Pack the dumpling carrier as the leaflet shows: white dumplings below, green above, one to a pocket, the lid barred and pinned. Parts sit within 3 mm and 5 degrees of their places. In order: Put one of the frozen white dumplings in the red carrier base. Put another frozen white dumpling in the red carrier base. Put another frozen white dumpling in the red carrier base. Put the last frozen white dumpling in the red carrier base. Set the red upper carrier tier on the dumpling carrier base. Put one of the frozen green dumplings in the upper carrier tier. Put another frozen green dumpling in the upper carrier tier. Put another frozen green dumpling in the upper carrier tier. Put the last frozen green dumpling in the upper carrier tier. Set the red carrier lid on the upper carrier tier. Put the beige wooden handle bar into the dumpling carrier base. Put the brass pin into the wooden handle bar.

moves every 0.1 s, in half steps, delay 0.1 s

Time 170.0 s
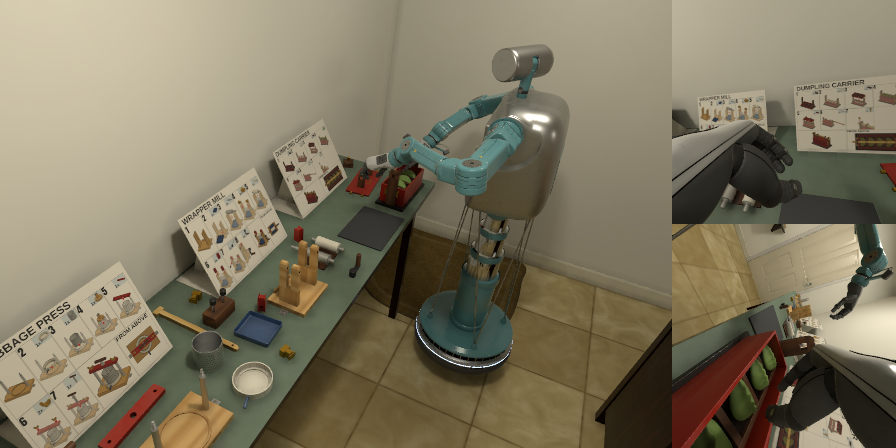C534 R597765749447584513455485412012t515527624i516565625m507543574e683712812 L552730663497587550600500506022t515472624i521435625m504435625e614680577

R436522462488488496500t499501501i499499501
R440526463489490499500t500497501i499503501
R453522472493494501500t501509497i501490497m500500499
R474522485t500501500i500499500m500500501
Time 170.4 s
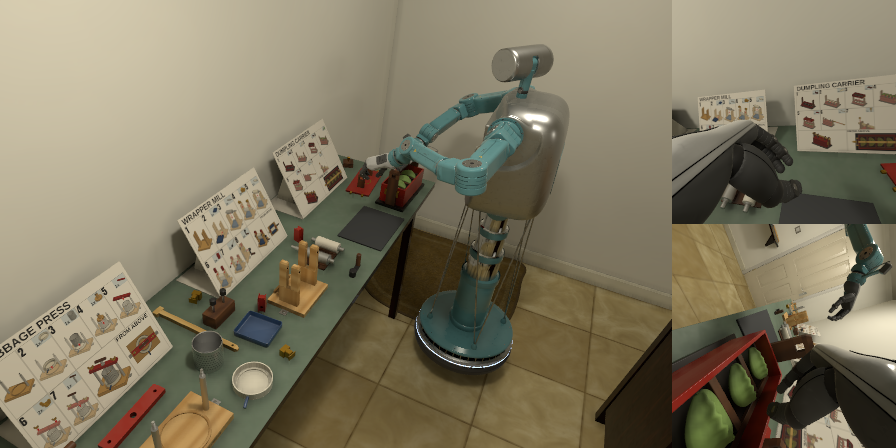C534 R586768742448585504460480411008t515530624i515563625m506543574e671710807 L552730663497587550600500506022t515472624i521435625m504435625e614680577

R491522496t500506499i500495499m500500499
R501526498t500509498i501493498m500500497
R502524501t499498501i499503501m500501500
R500518500
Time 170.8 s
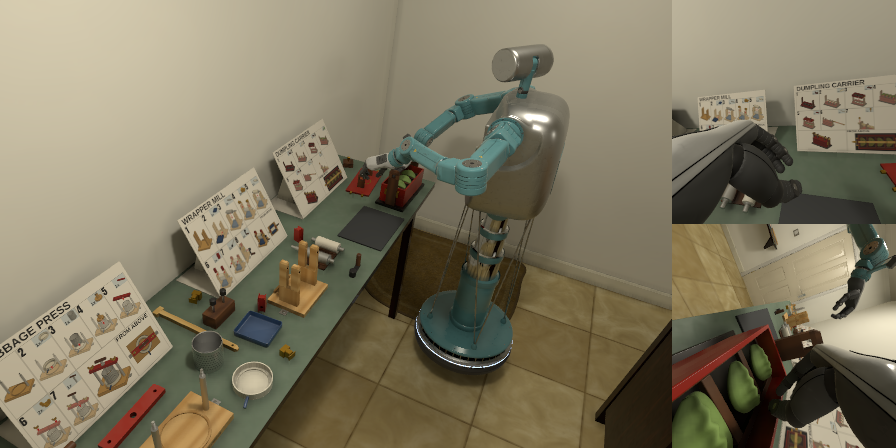C534 R583774740448585502461478410000t516539622i517554623m506543572e668712803 L552730663497587550600500506022t515472624i521435625m504435625e614680577

R501512498i499508502m500500502
R504506496t500496501m500500501
R504500496
R504486497
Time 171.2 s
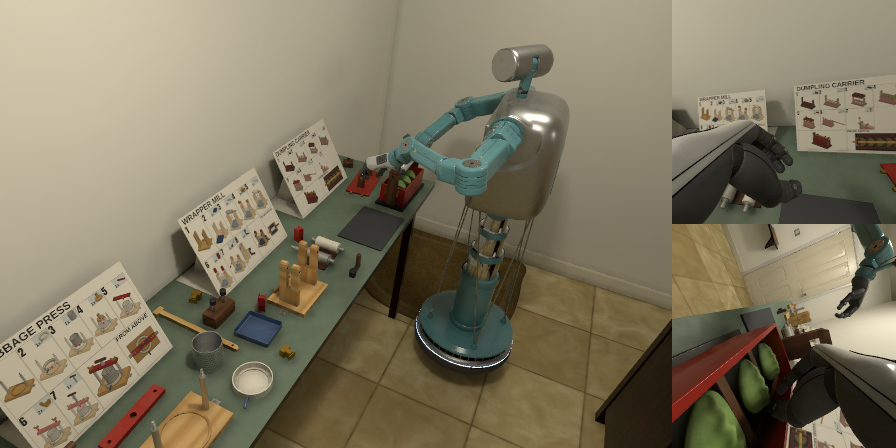C534 R583776739448585502461478410005t515532624i516561625m506544574e668713803 L552730663497587550600500506022t515472624i521435625m504435625e614680577

R500472500
R499466502
R500466500
R500480500
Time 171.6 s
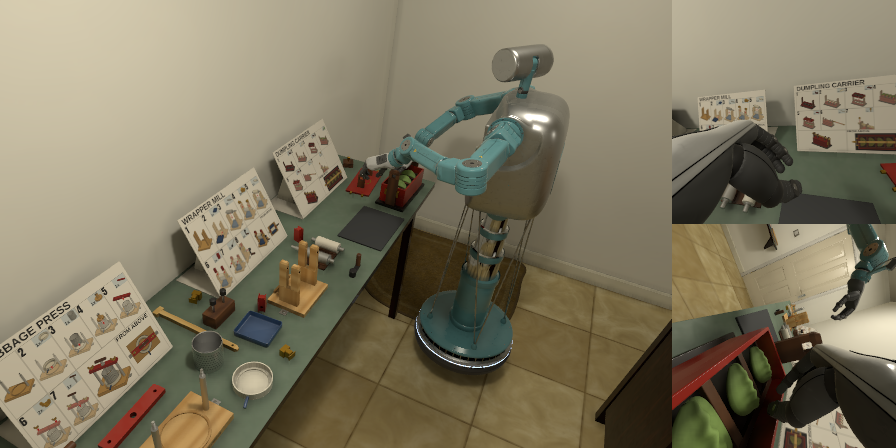C534 R583771739447585502461478410006t515532625i516562625m506544574e668711804 L552730663497587550600500506022t515472624i521435625m504435625e614680577

R500492500
hold
R500500500
R500498500t500498500i499502500
R499484497498506495500t500497500i499503500
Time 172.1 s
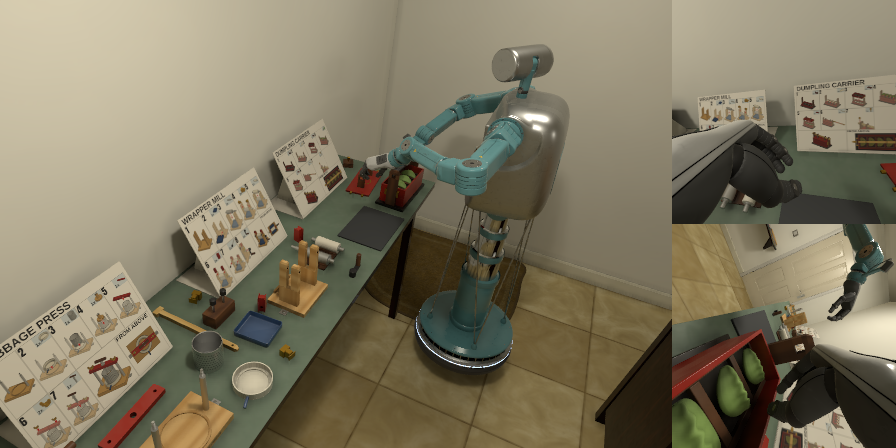C534 R584769739448585502461478410006t515532625i516562625m506544574e669710805 L552730663497587550600500506022t515472624i521435625m504435625e614680577

R499470493496514489500
R499472484492530480500
R496480480486548470500
R496490478479558467500
